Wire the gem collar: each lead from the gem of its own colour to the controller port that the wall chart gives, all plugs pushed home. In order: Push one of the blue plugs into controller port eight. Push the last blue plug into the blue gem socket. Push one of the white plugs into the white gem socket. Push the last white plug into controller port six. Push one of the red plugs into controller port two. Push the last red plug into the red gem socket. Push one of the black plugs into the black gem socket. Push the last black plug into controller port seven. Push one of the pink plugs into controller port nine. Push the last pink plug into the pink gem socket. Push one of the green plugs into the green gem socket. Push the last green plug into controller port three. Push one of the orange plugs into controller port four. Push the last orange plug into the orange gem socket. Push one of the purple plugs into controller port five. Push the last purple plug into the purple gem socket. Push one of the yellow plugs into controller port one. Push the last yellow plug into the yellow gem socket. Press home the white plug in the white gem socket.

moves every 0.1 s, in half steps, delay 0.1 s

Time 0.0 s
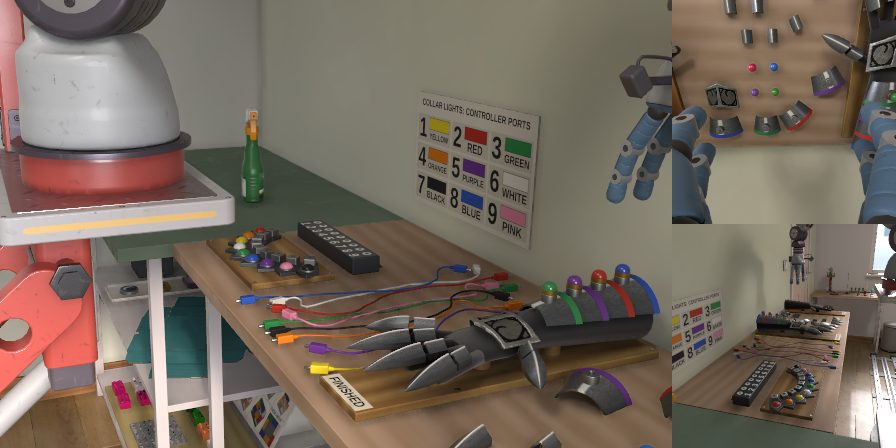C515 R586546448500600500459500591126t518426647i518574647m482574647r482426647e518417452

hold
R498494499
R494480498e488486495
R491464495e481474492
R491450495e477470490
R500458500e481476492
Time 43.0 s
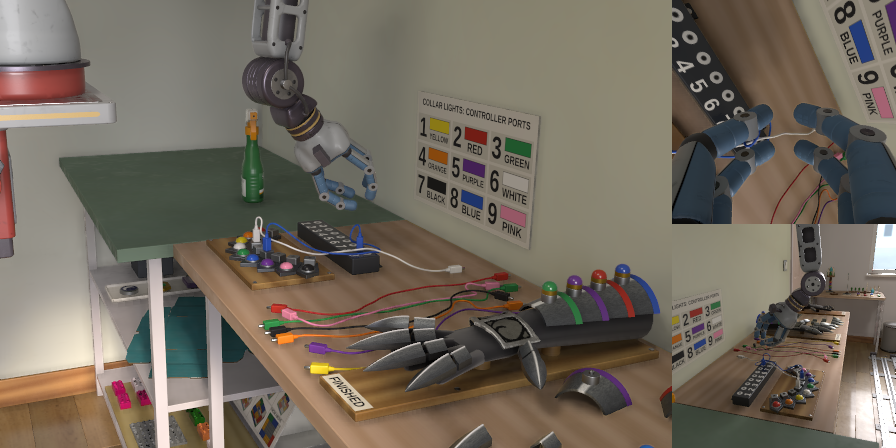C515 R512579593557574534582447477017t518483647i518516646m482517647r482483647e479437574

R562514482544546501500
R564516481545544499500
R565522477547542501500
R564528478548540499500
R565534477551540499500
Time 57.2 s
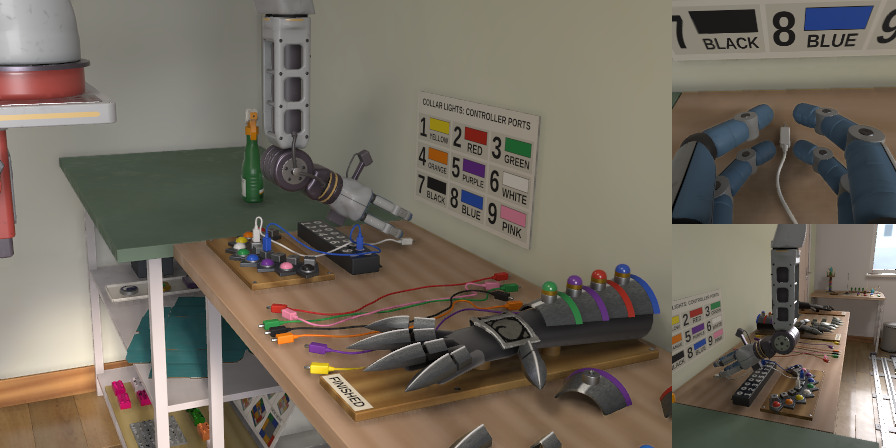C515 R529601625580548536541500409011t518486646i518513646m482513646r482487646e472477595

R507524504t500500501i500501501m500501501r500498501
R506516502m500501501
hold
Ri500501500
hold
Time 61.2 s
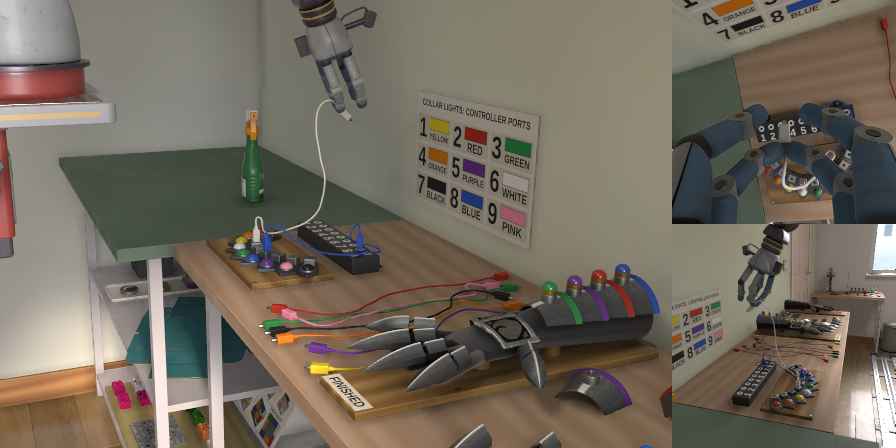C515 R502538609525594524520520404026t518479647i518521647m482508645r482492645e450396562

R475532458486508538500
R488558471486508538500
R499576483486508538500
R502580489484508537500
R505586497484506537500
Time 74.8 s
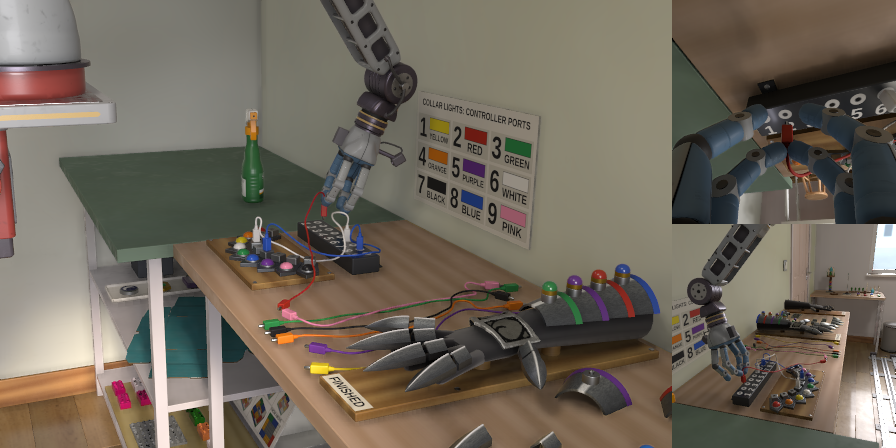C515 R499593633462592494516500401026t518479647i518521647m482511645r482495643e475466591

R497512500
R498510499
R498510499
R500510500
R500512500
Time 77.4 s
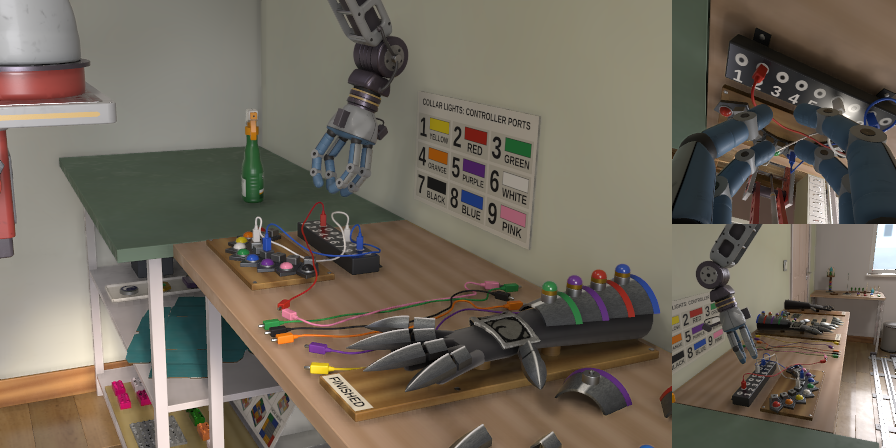C515 R497581620466592482580518442017t518483647i518516646m482517646r482484646e473451589

R485502459507436516500
R483504459507436516500
R484502457507438519500
R483504459506438521500
R484506457507438522500
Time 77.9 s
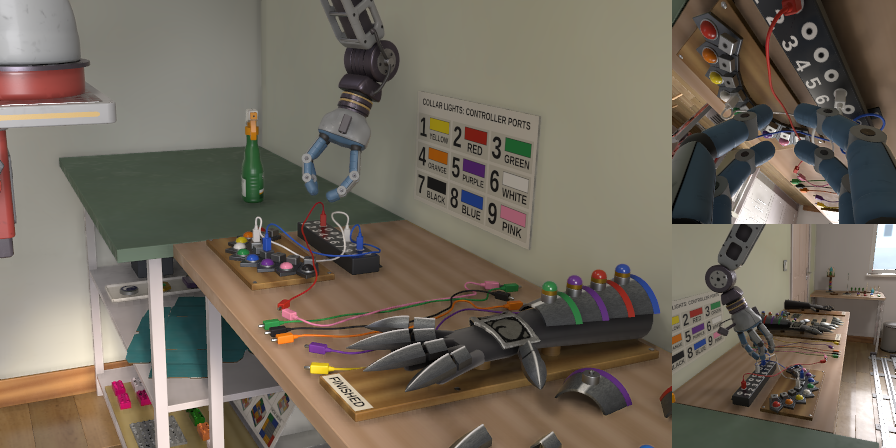C515 R493582608466589469594535496017t518483647i518516646m482517646r482484646e473450589

R484506457508438525500
R485504456508440525500
R485504456506440526500
R485504456507440529500
R485506456505442531500
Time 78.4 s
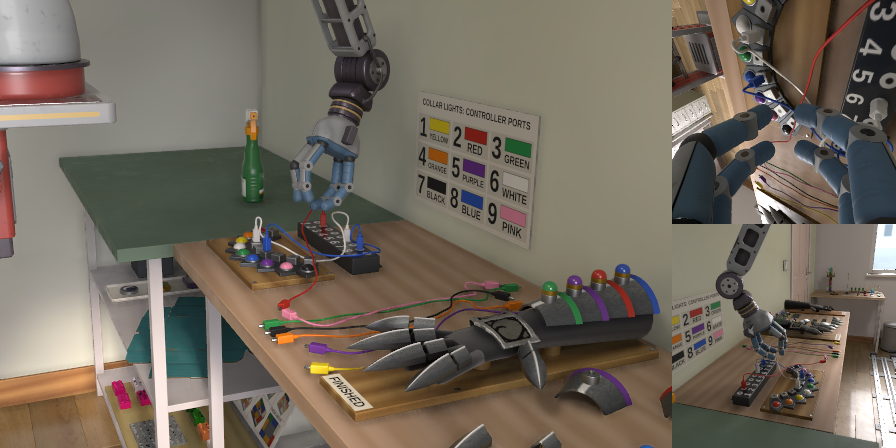C515 R489583596466583456571553546017t518483647i518516646m482517646r482484646e473450589

R487506454507442532500
R489504454508444533500
R491504452507444535500
R492504451506446536500
R492506451506446539500
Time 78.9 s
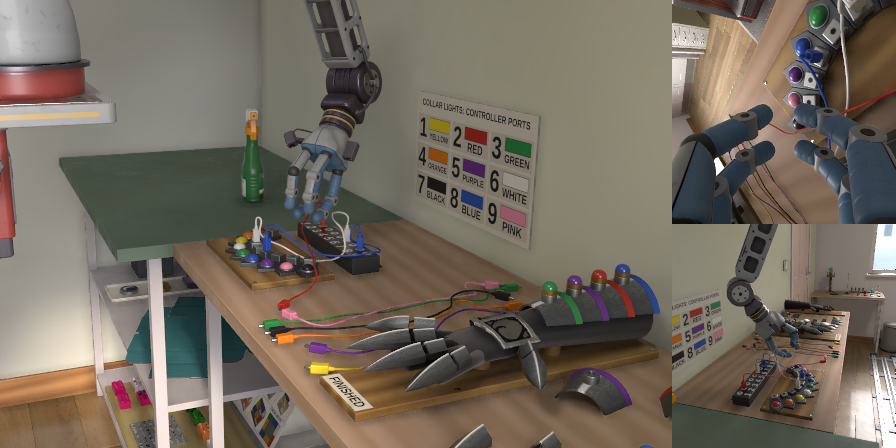C515 R486584584467576445521563575017t518483647i518516646m482517646r482484646e474451588

R493506449506448539500
R493508449507448541500
R496508449506450542500
R497510448506450545500
R497510445508452546500
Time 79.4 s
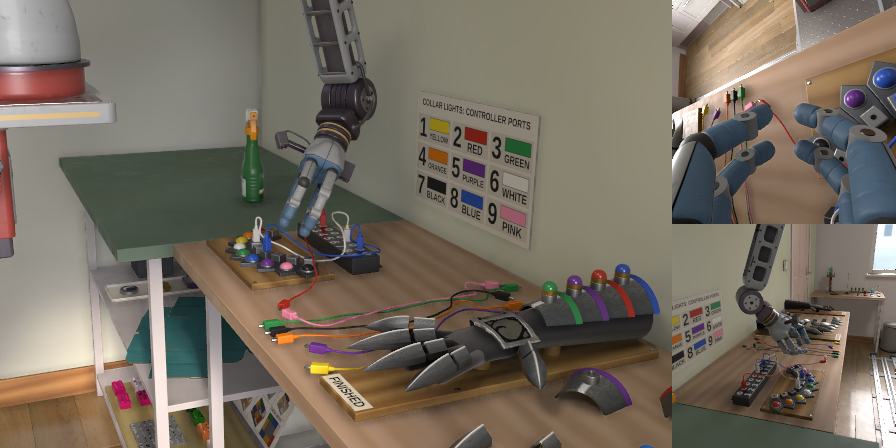C515 R484586570467568434462554575017t518483647i518516646m482517646r482484646e477455587

R498512443508454546500
R500516445507456548500
R500522442507458551500
R500528442508460549500
R499534446508464546500
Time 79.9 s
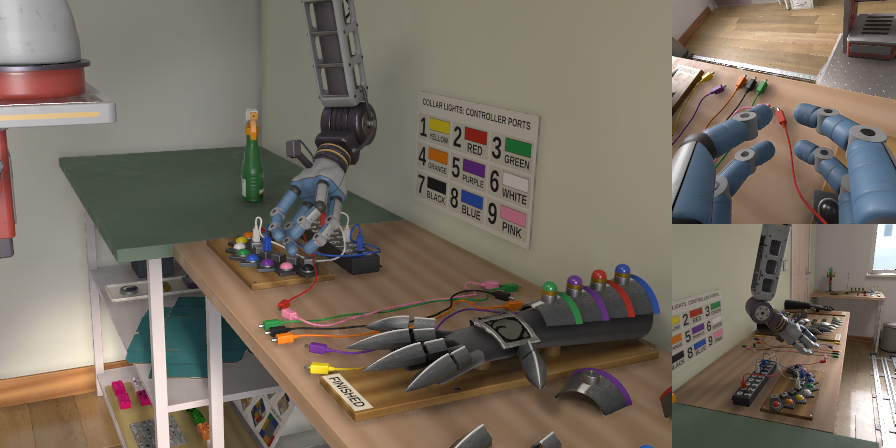C515 R484590554466559427419521554017t518483647i518516646m482517646r482484646e482462583

R500536457506470539500
R499534467503480527500
R497528479501490514500
R498518490
R500506497502500501500
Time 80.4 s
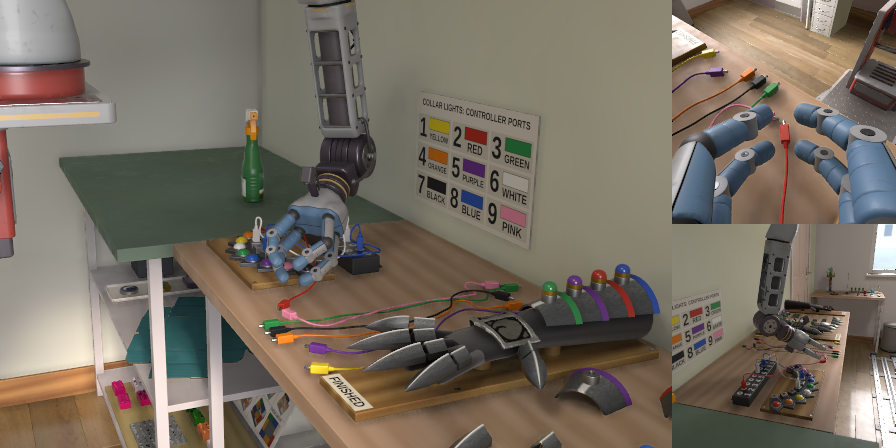C515 R483598546466554423409500541017t518483647i518516646m482517646r482484646e485472580

R500500500
hold
R500502500t500502500i500499500m500499500r500501500
R497508495500498500500t500502499i500498499m500497499r500502499
R495518490500496500500t500507497i500490496m500489496r500511496
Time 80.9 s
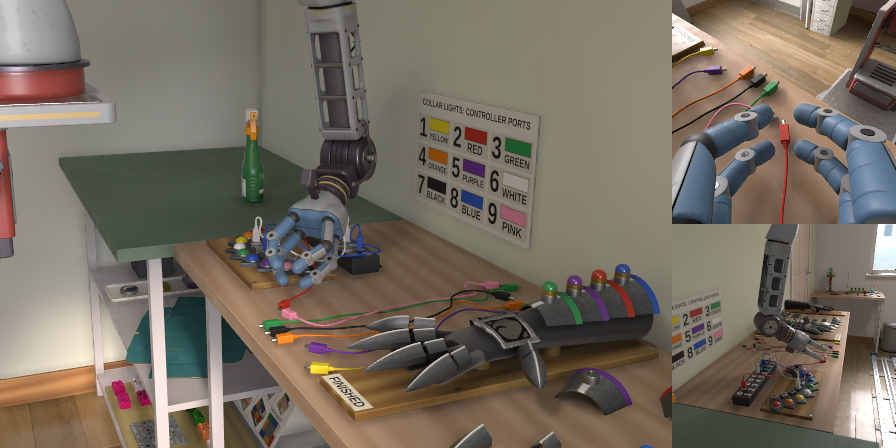C515 R483598546466555424409500541015t518485646i518516646m482516646r482484646e485472580

R492526488500494500500t500501500i500498500m500498500r500502500
R492530488500492500500t500503499i500495499m500495499r500505499
R494526492t500497501i500504502m500504502r500496502
R497518495i500503502
Rt500498502
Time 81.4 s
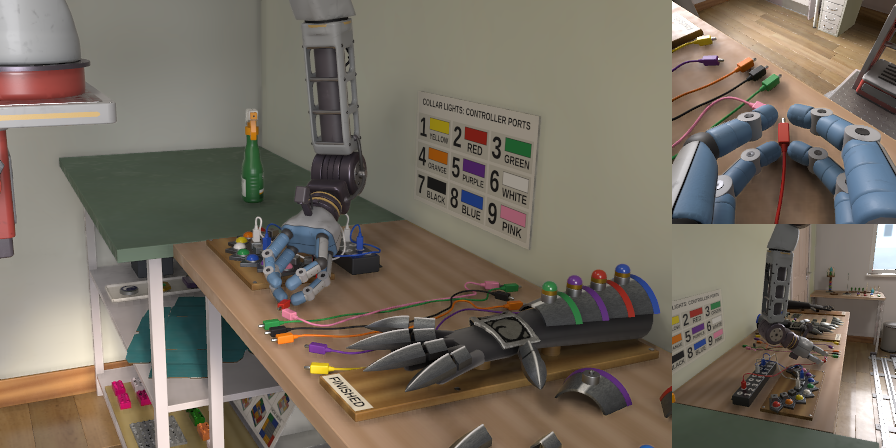C515 R481604544469554422407500537011t518486646i518513646m482511645r482489645e484477581

Rt500500501
Rm500504502r500496502
hold
Rt500493500i500507500m500489497r500511497
Rm500484493r500516493
Rr500515493
Rm499490495r499510495
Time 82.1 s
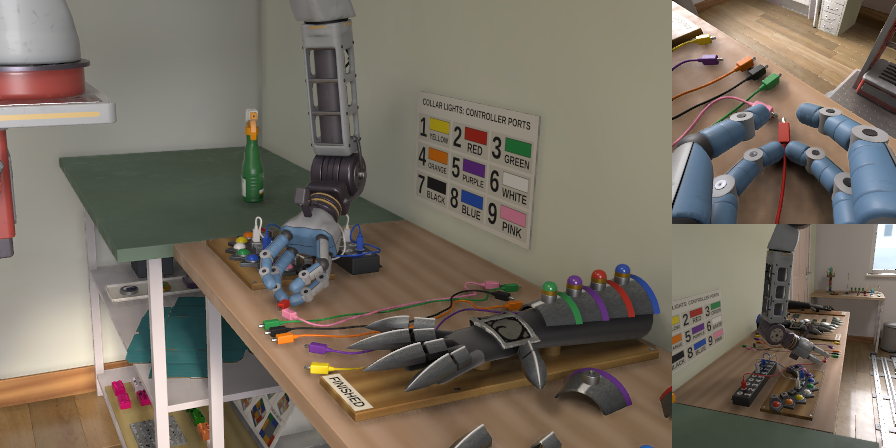C515 R481604543469555422407500537025t518479647i518521647m482508644r482492644e485477581

Rm499490495r499509495
Rm499491495r499509495
Rm499491496r499509496
R500504500
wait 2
R499484502498500499500
R498460506498500496500
R497430516497500485500m500490496
R495410527498502475500m500489495
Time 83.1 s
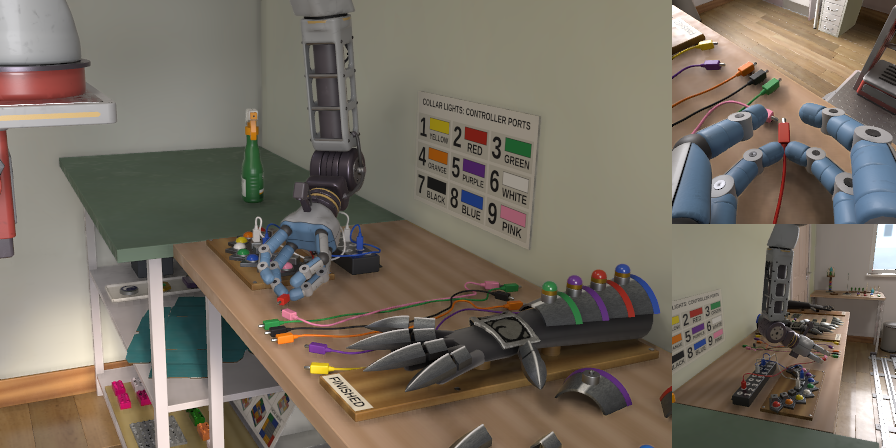C515 R481599544471555422407502537026t518479647i518521647m482508644r482492644e483469582

R494406537497502466500m500488494
R495412540499502465500m500487494
R493420542500504463500m500487493
R495426540503506463500
R497434540506506463500
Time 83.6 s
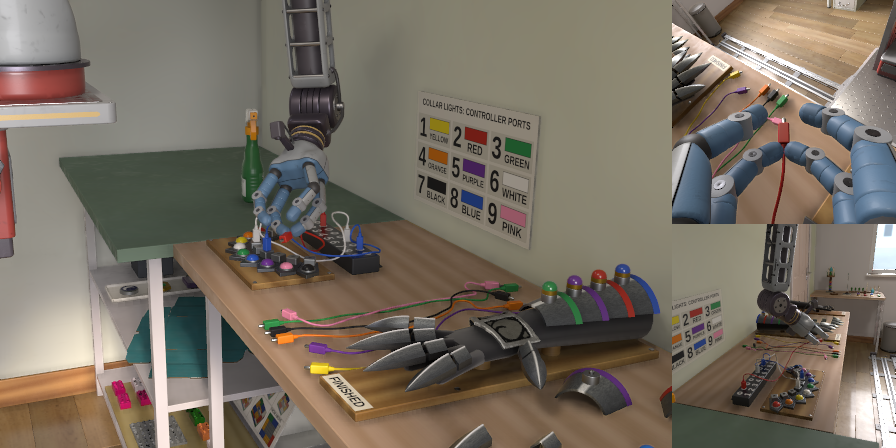C515 R480576554487561422413531539026t518479647i518521647m482508644r482492644e471444588

R497438540506508463500
R496442539507508464500
R497446537510508464500
R497448537511510465500
R497452537513512466500
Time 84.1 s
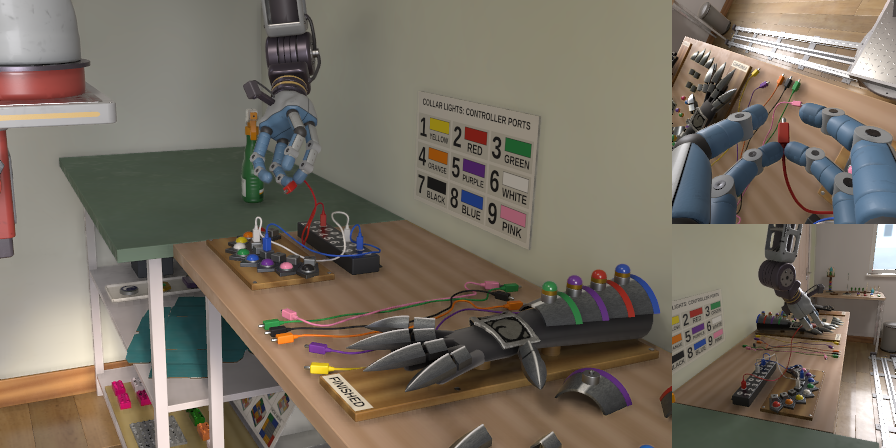C515 R480561564504568427431555547026t518479647i518521647m482508644r482491644e458426589

R496454539515512468500
R496456539515512468500
R496456541517512467500
R496460541519512469500
R496462541520512470500
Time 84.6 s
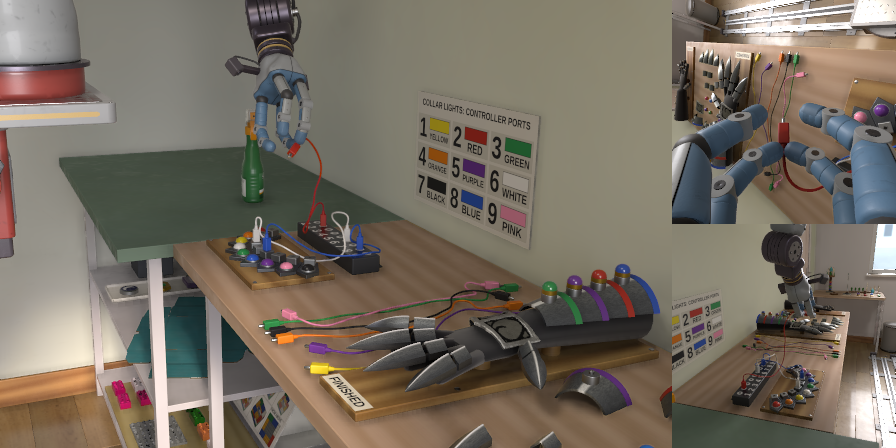C515 R480549575518574435455565562026t518479647i518521647m482508644r482491644e447413587

R495466546520512470500
R494466547522514471500
R493470552523514473500
R492476556525514474500
R488482561524514475500
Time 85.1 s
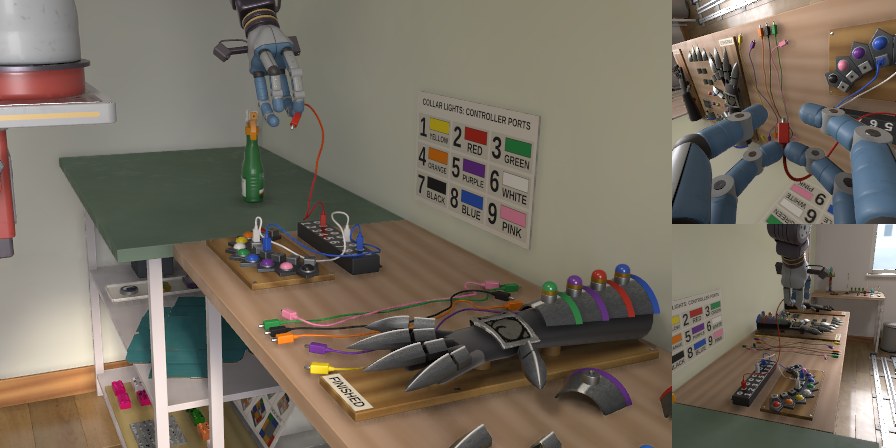C515 R479541588531579447481560578026t518479647i518521647m482508644r482491644e437405585

R487490565525514477500
R487500568527514478500
R486516569527518478500
R484534568527520481500
R486556562526522482500
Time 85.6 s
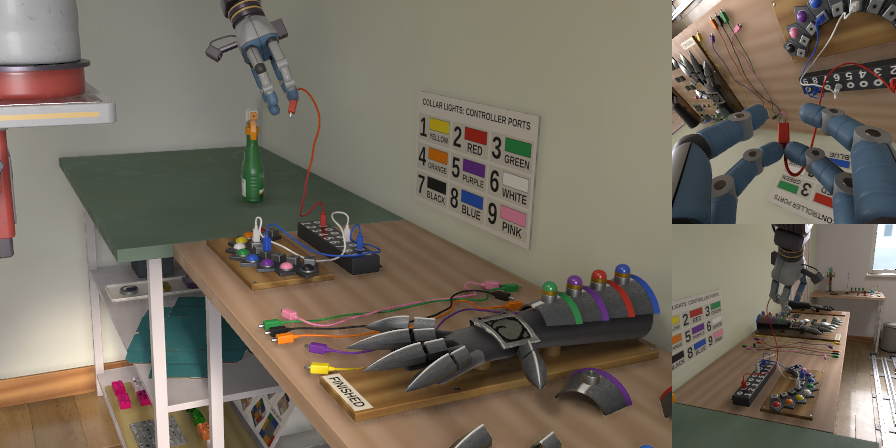C515 R476541606542582460505542591026t518479647i518521647m482508644r482491644e431407591

R488574551523526483500
R490588539521528484500
R492594528520530486500
R492600522520530488500
R486602520520530488500
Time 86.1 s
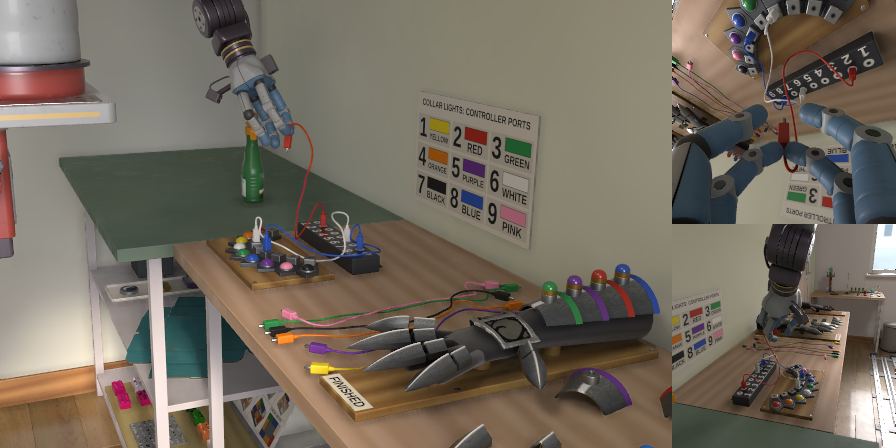C515 R473563617544582465533522592026t518479647i518521647m482508644r482491644e432426605

R468594528519524490500
R456584539519518490500
R463574540518514492500
R480568533515512495500
R496552517508510497500
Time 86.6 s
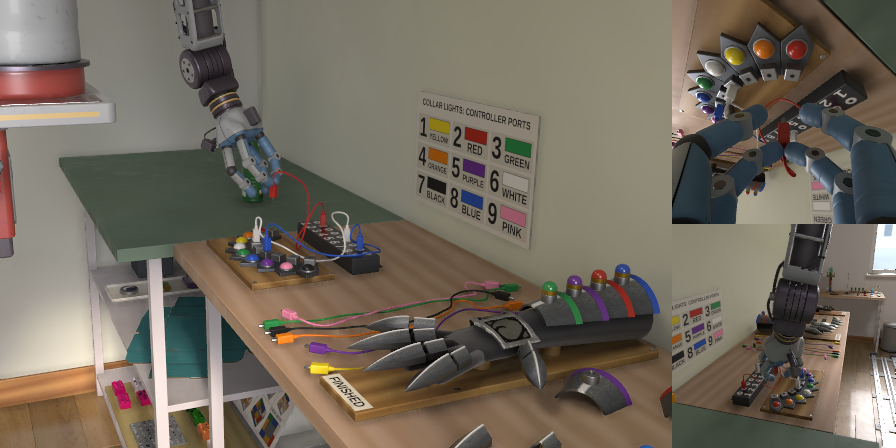C515 R465586625546584470551503586026t518479647i518521647m482508644r482491644e427445615

R503536505504506498500
R504518498
hold
hold
hold
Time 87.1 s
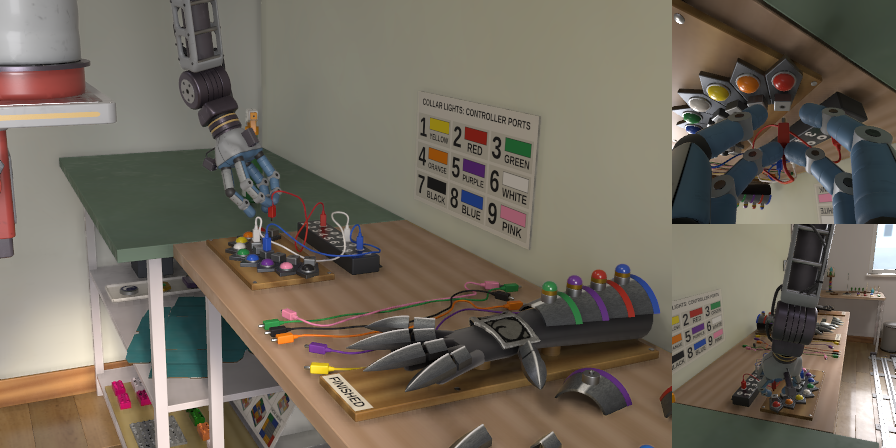C515 R465592626546584470554500584026t518479647i518521647m482508644r482491644e428449616

hold
hold
hold
R499508502495500496500
R499518502492500493500
R497520500
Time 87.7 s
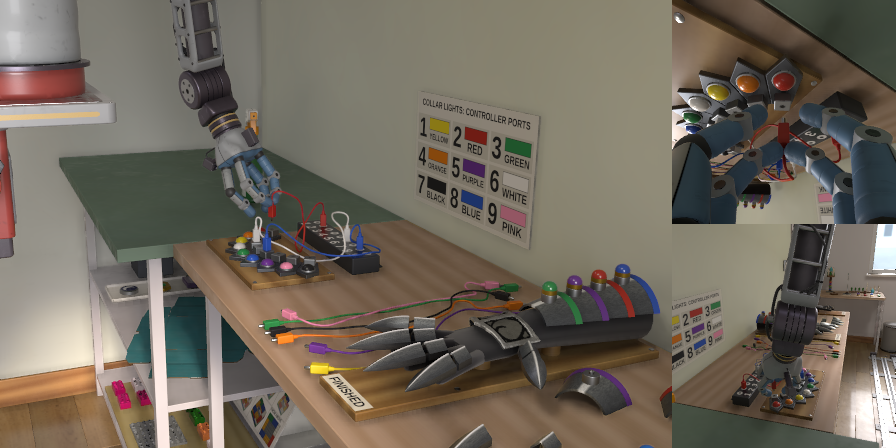C515 R465593627547582469554501584026t518479647i518521647m482508644r482491644e427452617

R500514500
R501510498
R503508497
R503508497
R501508498
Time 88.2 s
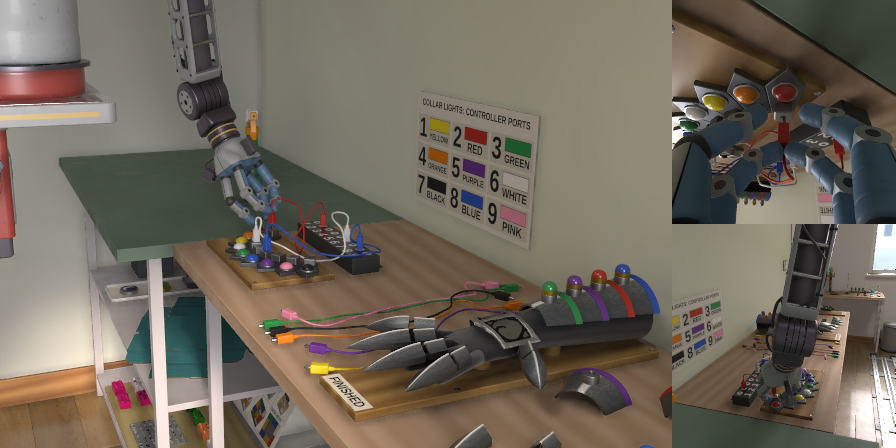C515 R466596626548581467554502584026t518479647i518521647m482508644r482491644e427455618

R500510500
R499510502
hold
R500504500
hold
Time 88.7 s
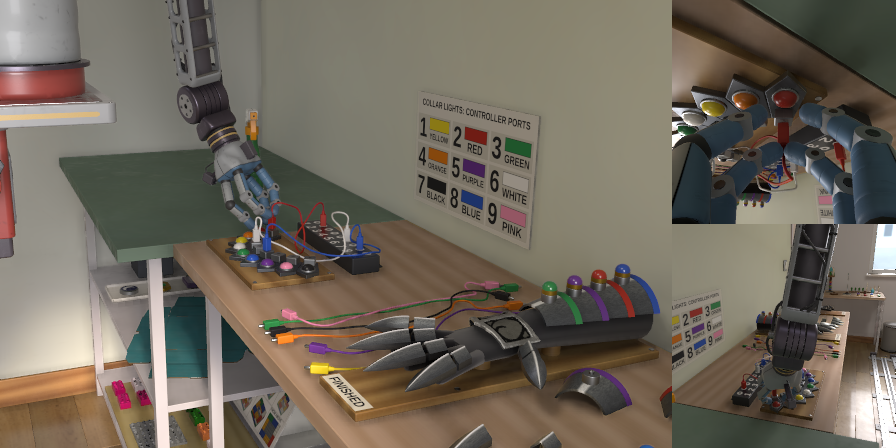C515 R466598626548581467554502584026t518479647i518521647m482507644r482491644e427456618

hold
hold
hold
R501508498
R501516498
R501522496
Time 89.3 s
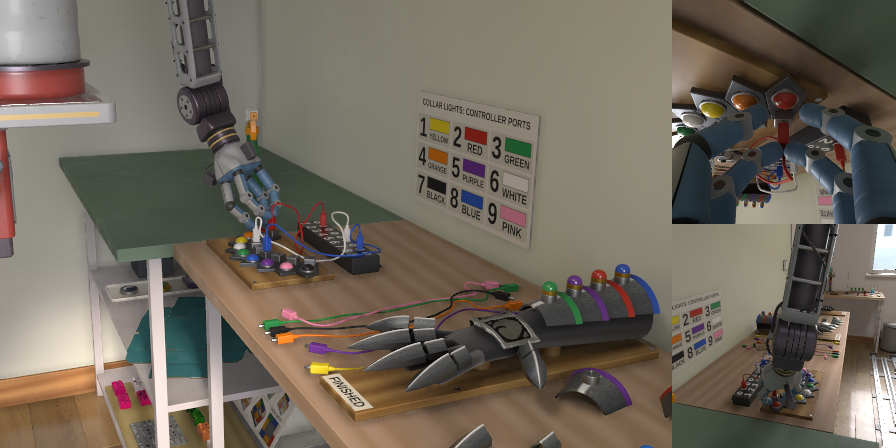C515 R466599626548581467554502584026t518479647i518521647m482507643r482491644e427457619

R502526494
hold
hold
R501514496t500502500i500498500m500508504r500493504
R501504496t500501500m500507504r500494504
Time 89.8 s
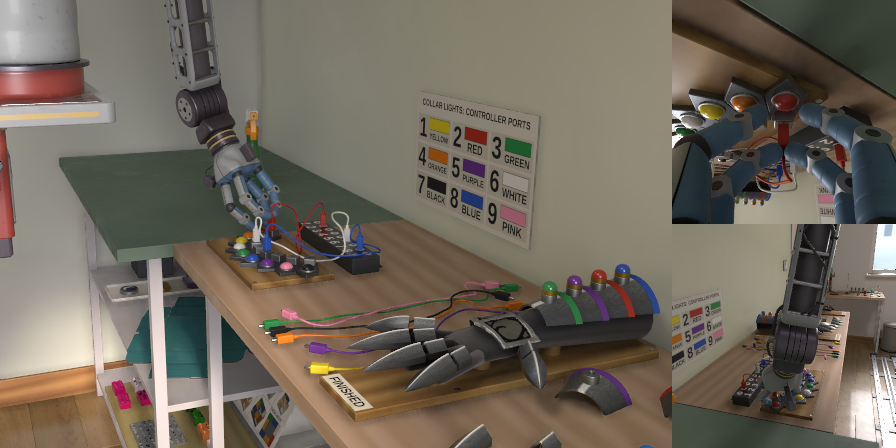C515 R466599626549580467554502584025t518479647i518521647m482508643r482491643e427458619

R503502497t500506498i500492497m500501501r500500501
R500496500t500506498i500491497m500495499r500505499
R490478505499498502500t500506498i500491497m500492497r500508497
R482456503496492502500i500495499m500494498r500505498
R483430483485484505500t500498502i500504503m500508503r500492503
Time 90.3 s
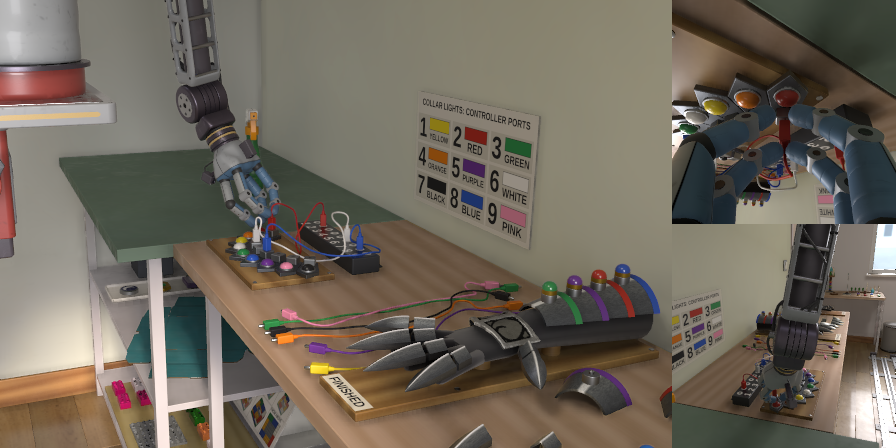C515 R464595626549581467552503585008t518487644i518510644m482507643r482493644e426453618

R491416455471478512500i500506503m500510503r500491503
R507428421459476520500m500508502
R519450398451478527500
R526472390447482534500
R526484390448484540500
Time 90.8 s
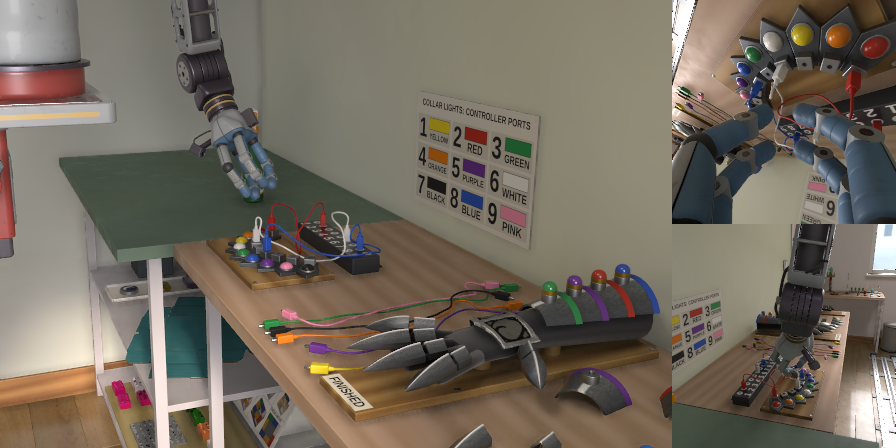C515 R465579605541576449529542586016t518484647i518516647m482516646r482484647e431440612

R527494394451488545500
R526498399456490549500
R528500403462492554500
R528502406468496556500
R530504407475500560500
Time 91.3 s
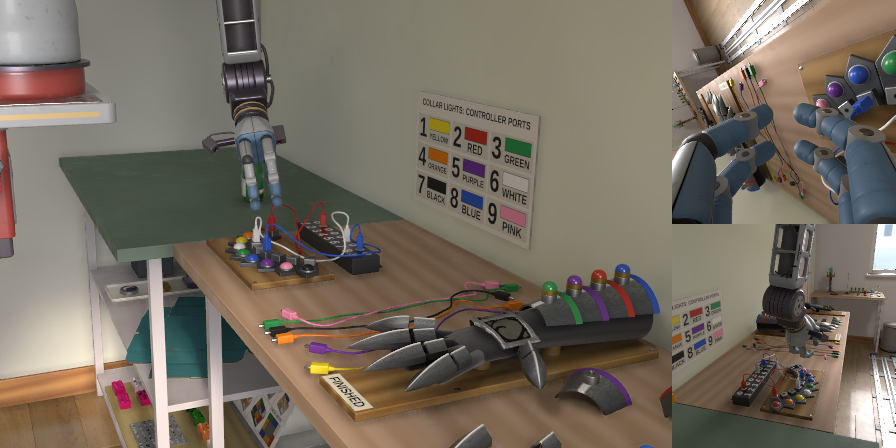C515 R471577578513565425494576565016t518484647i518516647m482516646r482484647e451444605

R531506408482504564500
R533506410489510565500
R533508410497512566500
R534510408506516563500
R537514405515520560500
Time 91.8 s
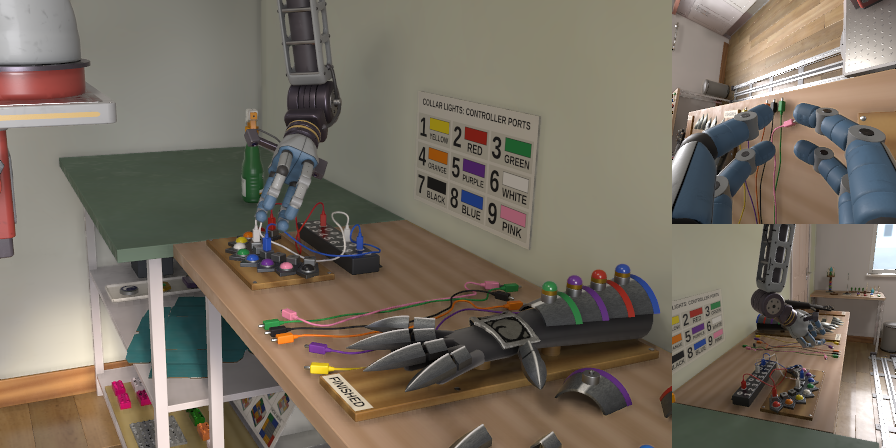C515 R478579554470556423457564564016t518484647i518516647m482516646r482484647e477452586

R536520402523522556500
R536524399528524553500
R534532395535528548500
R532542395539530541500
R524554407538526533500
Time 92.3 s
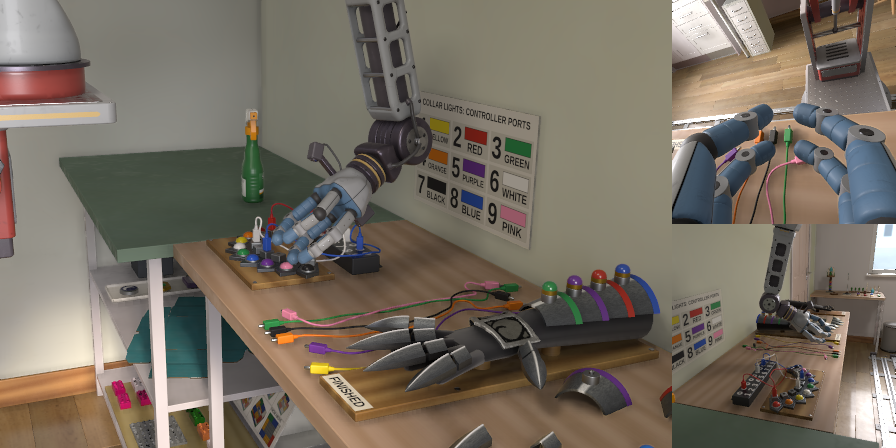C515 R486586529429551451455521587016t518484647i518516647m482516646r482484647e499465550

R513560427533520523500
R502552454521512515500
R495536478509504508500
R495520493503500503500
hold
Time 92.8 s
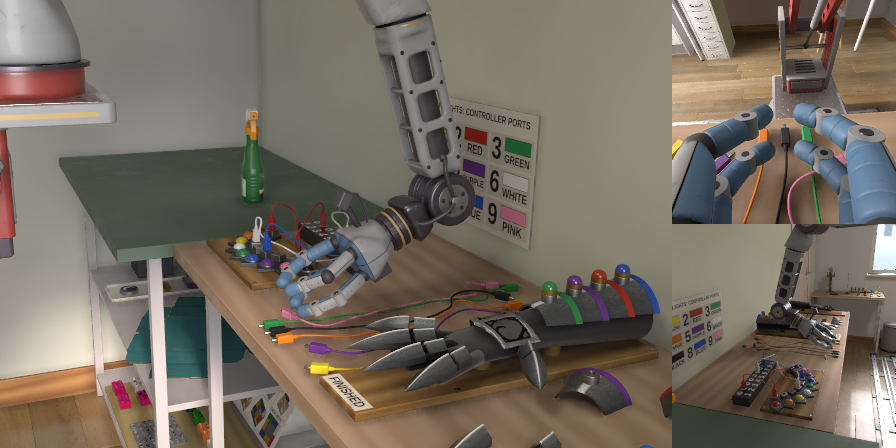C515 R486598518419548468463500593016t518484647i518516647m482516646r482484647e504478534

hold
hold
R494508500500498500500t500501500i500499500
R489518498500494500500t500505498i500494498m500495498r500506498
R486528498500492500500t500502500i500499500m500499500r500501500
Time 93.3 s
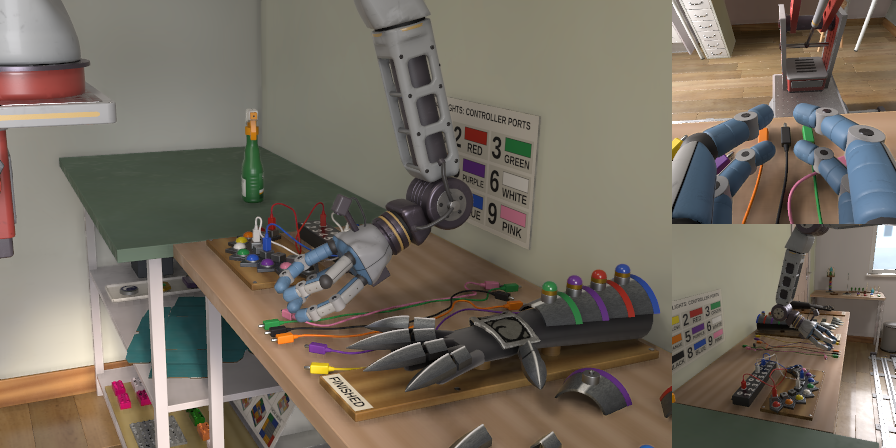C515 R485599518419548466461500592013t518486646i518514646m482516646r482485646e504480534

R486530498500492500500t500502499i500498499m500498499r500502499
R491526498t500505498i500492497m500493497r500507497
R496516499t500499501i500501501m500502501r500499501
R498508499t500501500i500497500m500498500r500503500
Rt500497502i500505502m500503503r500496503
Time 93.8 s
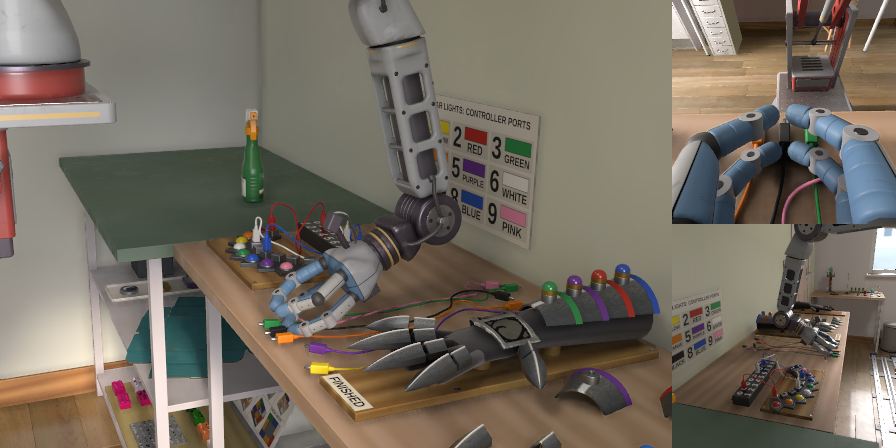C515 R483604518421548463458500591007t518488646i518511646m482511644r482490645e503484536

Rt500498501i500503501m500504503r500495503
Rm500505503r500494503
R497504500t500499500r500493503
Rm500506503r500492503
Rm500507503r500491503
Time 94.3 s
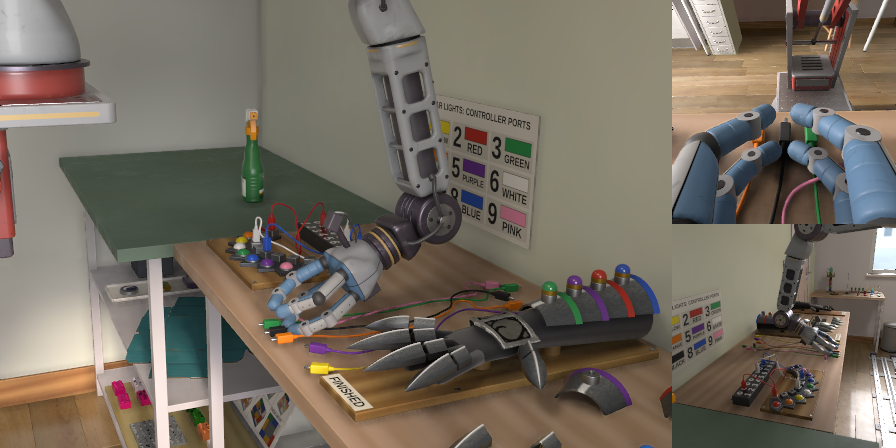C515 R483604518421549463458500591012t518486647i518514647m482511646r482490646e503484536

Rm500508503
Rr500491502
Rt500493500i500508500m500490496r500511496
Rm500484492r500516492
Ri500506500
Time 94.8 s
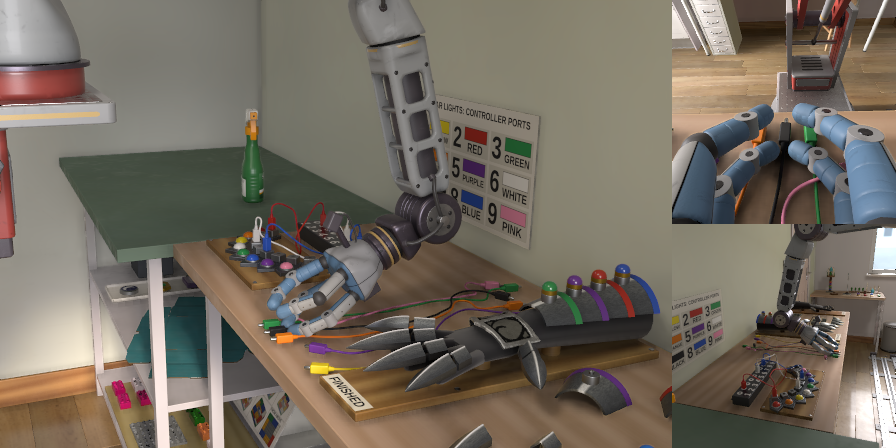C515 R483604518421548463458500591022t518481647i518519647m482508644r482492645e503484536

Rm499490496r499510496
Rm499490496r499509496
Rm499491496r499509496
Rm499491496r499509496
Rm499492497r499508497
Rm498492497r498508497
Rm498493497r498507497
Rm498493497r498506497
Rm498494498r498506498
Rm497494498r497505498
R500500500m497495498r497505498
R500484500m497495498r497504498
R499462502501496498500m497495498r497505498
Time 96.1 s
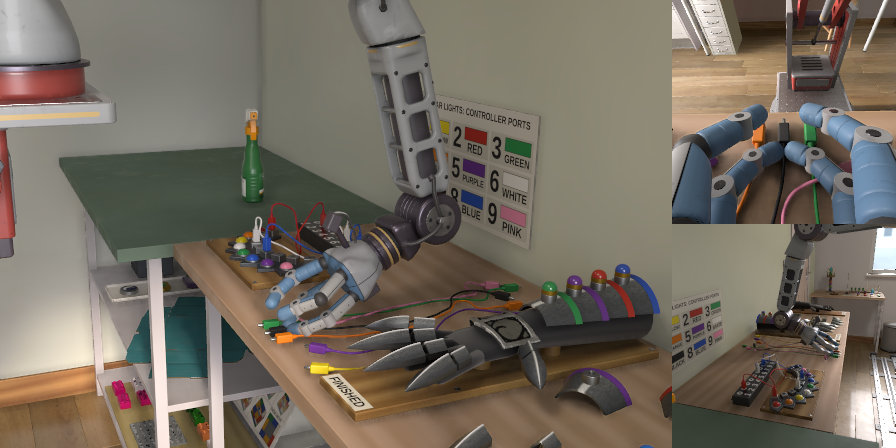C515 R483603518421548463458500591026t518479647i518521647m482508644r482491644e503483536

R498436506507488492500m497494498r497506498
R497420510511480484500m497494497r497507497
R495418512515474479500m497493497r497507497
R497426513518474479500
R498434514518474479500
